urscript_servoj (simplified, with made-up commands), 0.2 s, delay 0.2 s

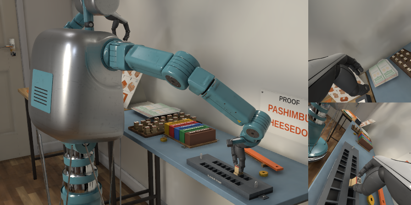R joints 95 94 -133 58 165 -71 -128, 273 -616 48, 7 7 -99, 52 85 10, 7, tips 10 31 124, 16 61 125, 7 45 63. L joints 108 58 -49 127 88 -112 63, 412 250 429, 0 0 -100, -100 0 0, 39, tips 15 -19 124, 24 -74 125, 6 -74 125. Torso joints 256. Base. Camera -729 -1403 589, 61 75 -24, 77 -64 -3
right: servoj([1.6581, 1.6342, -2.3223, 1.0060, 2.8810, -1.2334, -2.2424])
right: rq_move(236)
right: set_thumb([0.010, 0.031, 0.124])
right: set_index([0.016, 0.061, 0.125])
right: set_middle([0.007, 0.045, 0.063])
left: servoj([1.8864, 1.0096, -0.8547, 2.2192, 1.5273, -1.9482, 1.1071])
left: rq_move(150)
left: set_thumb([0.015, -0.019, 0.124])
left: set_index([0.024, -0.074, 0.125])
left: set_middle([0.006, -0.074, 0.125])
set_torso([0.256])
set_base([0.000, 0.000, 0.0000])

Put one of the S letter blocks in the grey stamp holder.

right: servoj([1.8051, 1.6512, -2.4623, 1.0167, 2.8774, -1.2142, -2.2678])
right: rq_move(239)
right: set_thumb([0.010, 0.030, 0.124])
right: set_index([0.016, 0.062, 0.125])
right: set_middle([0.007, 0.045, 0.064])
left: set_index([0.024, -0.073, 0.126])
